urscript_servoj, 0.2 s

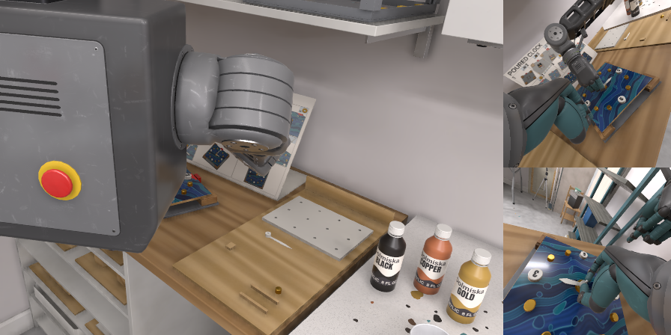R joints 55 4 -58 51 84 -80 -77, 540 48 947, -6 0 -100, -38 93 2, 3, tips 21 32 109, 19 54 110, 7 45 63, -10 43 56. L joints 114 43 -143 99 -36 24 123, 539 186 1035, 1 0 -100, -39 92 0, 0, tips 21 -44 80, 18 -48 125, 7 -44 74, -10 -40 66. Torso joints 558. Base. Camera -474 -300 1522, 89 8 -45, 12 -99 6
servoj([0.9602, 0.0638, -1.0182, 0.8910, 1.4590, -1.4008, -1.3468]) # right
rq_move(248) # right
set_thumb([0.021, 0.032, 0.109]) # right
set_index([0.019, 0.054, 0.110]) # right
set_middle([0.007, 0.045, 0.063]) # right
set_ring([-0.010, 0.043, 0.056]) # right
servoj([1.9972, 0.7556, -2.4944, 1.7197, -0.6233, 0.4185, 2.1420]) # left
rq_move(255) # left
set_thumb([0.021, -0.044, 0.080]) # left
set_index([0.018, -0.048, 0.125]) # left
set_middle([0.007, -0.044, 0.074]) # left
set_ring([-0.010, -0.040, 0.066]) # left
set_torso([0.558])
set_base([0.000, 0.000, 0.0000])

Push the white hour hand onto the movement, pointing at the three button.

servoj([0.9624, 0.0708, -1.0158, 0.9107, 1.4596, -1.4073, -1.3348]) # right
rq_move(228) # right
set_thumb([0.021, 0.025, 0.108]) # right
set_index([0.018, 0.062, 0.109]) # right
set_ring([-0.010, 0.042, 0.057]) # right
servoj([1.9959, 0.7551, -2.4937, 1.7187, -0.6229, 0.4187, 2.1415]) # left
set_index([0.017, -0.048, 0.124]) # left
set_ring([-0.010, -0.040, 0.067]) # left
